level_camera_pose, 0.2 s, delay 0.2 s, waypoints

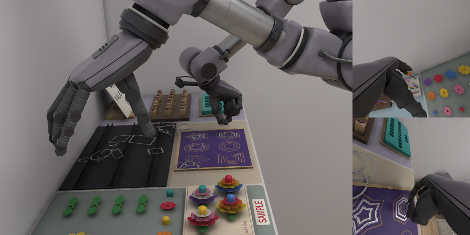R 118 471 1406, 15 96 -23, 65 9 76, 0, tips 15 39 109, 21 51 110, 5 44 64, -12 42 57, -28 39 52. L -109 217 641, 0 100 0, 97 0 22, 96, tips 15 12 123, 26 -105 124, 5 -106 125, -16 -106 122, -40 -102 103. Base. Camera 500, -2 30 95, 100 7 0
R530618602515596477565509576000t500500500i500500500m500500500r500500500l500500500 L473554410500600500597500522096t500500500i500500500m500500500r500500500l500500500 B500500500

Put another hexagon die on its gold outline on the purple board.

R532620601515596476565509575000t501505498i500496497r500499501
